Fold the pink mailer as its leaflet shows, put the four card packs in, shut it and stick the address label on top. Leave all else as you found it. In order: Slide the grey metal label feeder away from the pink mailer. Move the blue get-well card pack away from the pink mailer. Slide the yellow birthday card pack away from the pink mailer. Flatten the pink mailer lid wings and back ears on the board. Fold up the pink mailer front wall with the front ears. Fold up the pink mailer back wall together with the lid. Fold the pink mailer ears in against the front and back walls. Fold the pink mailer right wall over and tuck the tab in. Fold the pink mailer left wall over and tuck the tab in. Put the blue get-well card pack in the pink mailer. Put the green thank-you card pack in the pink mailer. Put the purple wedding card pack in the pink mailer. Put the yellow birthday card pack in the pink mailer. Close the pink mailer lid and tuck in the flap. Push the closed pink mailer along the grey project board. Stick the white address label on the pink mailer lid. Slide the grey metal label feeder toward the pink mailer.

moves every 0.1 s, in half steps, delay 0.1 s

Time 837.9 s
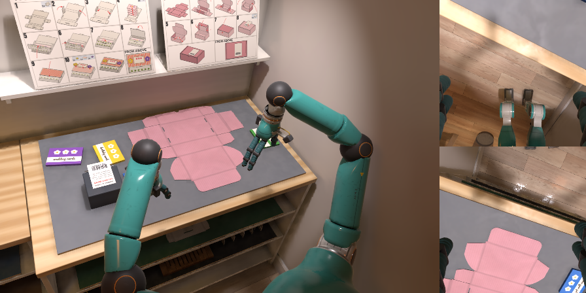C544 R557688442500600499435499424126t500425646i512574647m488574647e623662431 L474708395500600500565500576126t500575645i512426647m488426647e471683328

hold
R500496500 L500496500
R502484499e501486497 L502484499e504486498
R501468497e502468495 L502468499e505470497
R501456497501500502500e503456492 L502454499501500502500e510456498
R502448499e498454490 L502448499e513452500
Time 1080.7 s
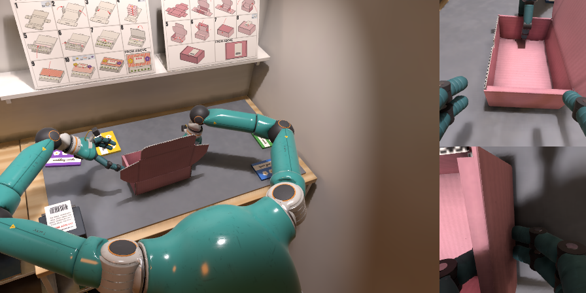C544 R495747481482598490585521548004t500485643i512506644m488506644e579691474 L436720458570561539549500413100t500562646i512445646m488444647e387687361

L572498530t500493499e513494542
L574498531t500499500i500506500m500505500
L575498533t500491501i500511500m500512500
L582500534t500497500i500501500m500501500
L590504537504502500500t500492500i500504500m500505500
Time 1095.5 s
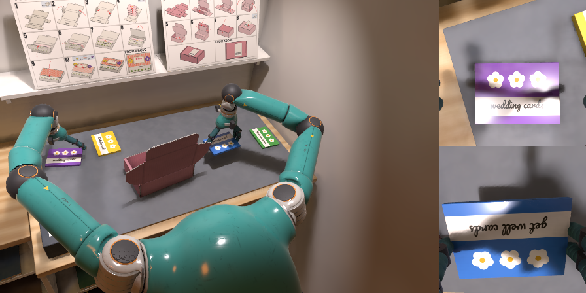C544 R529727495500600500585500552120t500427646i512564647m488564646e600679469 L377737479493594534599503512126t500584640i512418642m488418642e399678386

R399484492500496500500
R402490475
R408496459501498502500e422492508
R412500449e425496504
R415502445e428500501
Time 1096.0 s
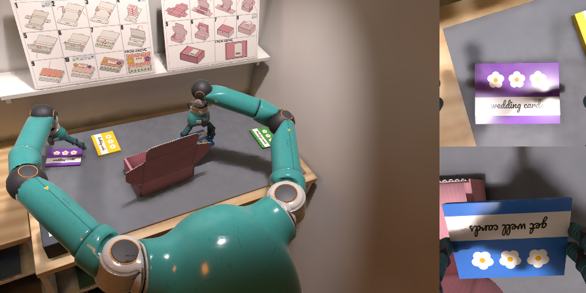C544 R503723489500600499584500554120t500427646i512564647m488564646e576679474 L377737479493594534599503512126t500584640i512418642m488418642e399678386

R415506443
R414502443
R415504443t500513504i500488502m500489502
R415504443
R422502446
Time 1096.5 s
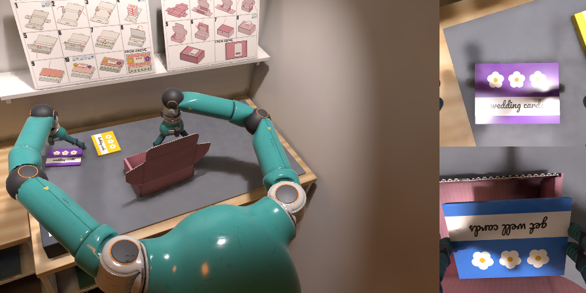C544 R480725474500600500584500554120t500427646i512564647m488564646e555680473 L377737479493594534599503512126t500584640i512418642m488418642e399678386

R451502466
hold
hold
hold
R501536502
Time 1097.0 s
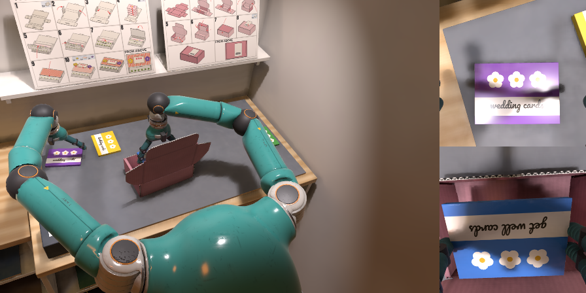C544 R471725468500600500584500554120t500427646i512564647m488564647e544680470 L378737479493594534599503512126t500584640i512418642m488418642e399678386

R503572501
R505590502
R504584503
R502568499
R501548497t500509503i500491502m500492502
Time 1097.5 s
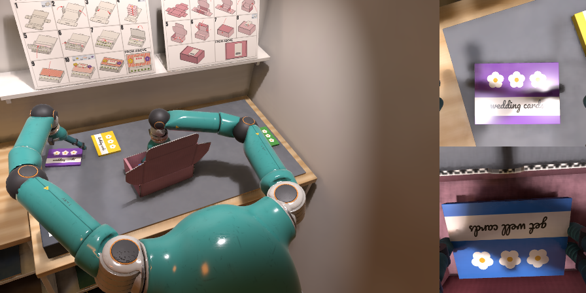C544 R472744468500600500584500554120t500427646i512564647m488564647e546689471 L377738479493594534599503512126t500584640i512418642m488418642e399678386

R500524500t500503501i500497501m500497501
Rt500499500i500501500m500501500
Rt500498500i500502500m500502500
Rt500497500i500503500m500503500
Rt500497499i500504500m500504500
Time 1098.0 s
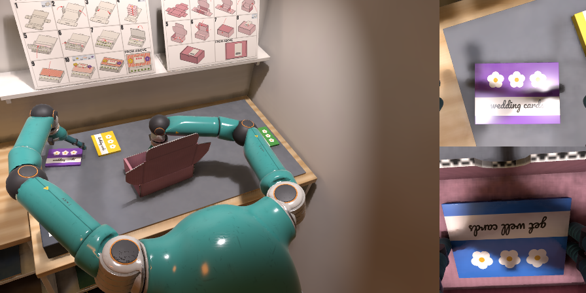C544 R472749468500600500584500554124t500424645i512566647m488566647e546692471 L377737479493594534599503512126t500584640i512418642m488418642e399678386

Rt500494496i500511498m500511498
Rt500497498
Rt500500499
Rt500502501
Ri500501500m500501500
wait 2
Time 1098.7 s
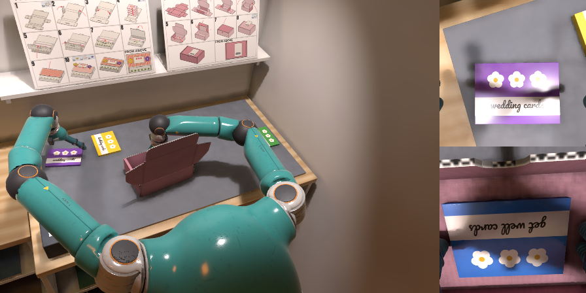C544 R472748468500600500584500554126t500421644i512577645m488577645e546692471 L377738479493594534599503512126t500584640i512418642m488418642e399678386

hold
Rt500498499i500502499m500502499
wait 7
R500496500
R498470501
R499438503
R501412506
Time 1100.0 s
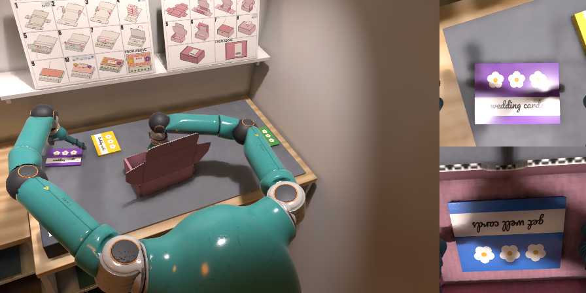C544 R472744468500600500584500554126t500420643i512579644m488579644e546691471 L377738479493594534599503512126t500584640i512418642m488418642e399678386

R510404511t500498499i500502499m500502499
R538426529t500497498i500504498m500504498
R569456547t500497498i500503498
R587482558
R591494561i500501499m500501499
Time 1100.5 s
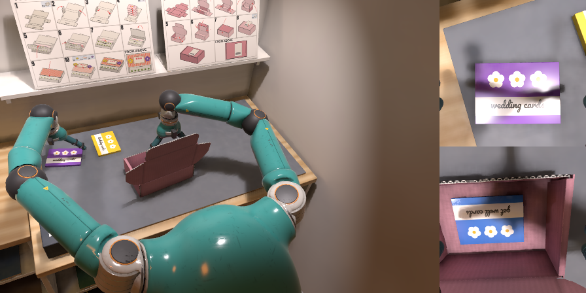C544 R482726476500600500584500554126t500417641i512582642m488582642e553681472 L377738479493594534599503512126t500584640i512418642m488418642e399678386

R592498559
R592498559
R592500560501504497500
R594502560501510497500
R594506560502522499500
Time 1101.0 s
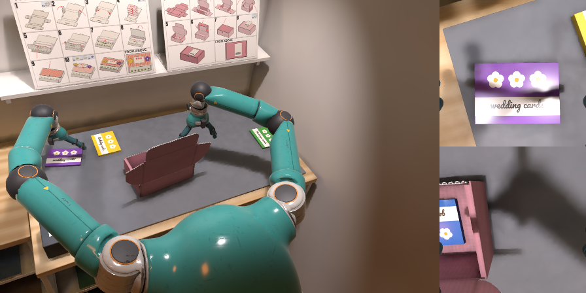C544 R507725492500600500585500553126t500416641i512582642m488582642e575681474 L377737479493594534599503512126t500584640i512418642m488418642e399678386

R595508557502534499500e575494487
R596514554504550498500e567492484 Le501496502
R596516554505562497500e564492481
R594516555505566497500e556498483
R595522552504566498500e550502483 Le500502500
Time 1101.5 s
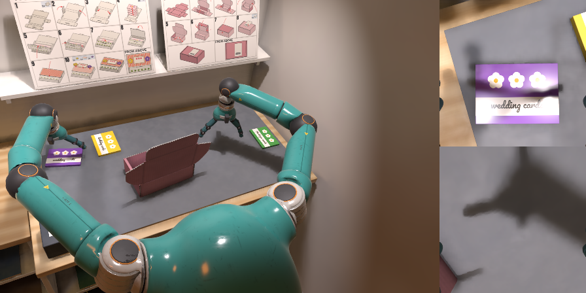C544 R533728507502600503599498513126t500416641i512582642m488583642e595679470 L378737479493594534599503512126t500584640i512418642m488418642e400677386

R593520551504566498500
R594512553506568499500
R596524550505568497500
R594518553505566497500
R593518551505566497500
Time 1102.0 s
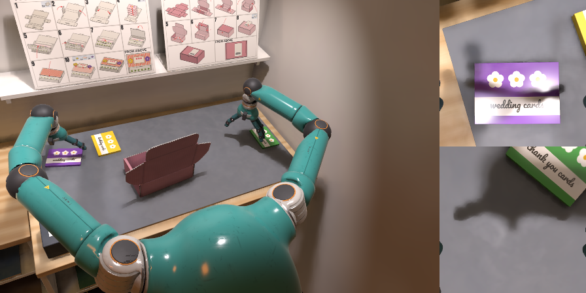C544 R558734521505600504587497451126t500416641i512582642m488583642e606680466 L378738479493594534599503512126t500584640i512418642m488418642e400677386

R595518552505568497500
R595518552505566497500
R588518547505562497500
R554512530504538498500
R518504509502514499500
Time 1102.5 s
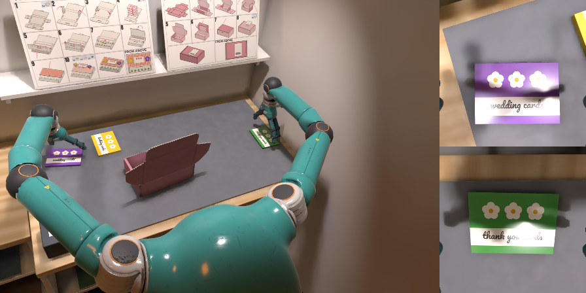C544 R582738535510599503545499411126t500416641i512582642m488583642e609682465 L378738479493594534599503512126t500584640i512418642m488418642e400677386

R500500500
hold
R500504500t500501501i500499501m500499501
R499526498
R498550496500502500500t500503502i500496502m500496502
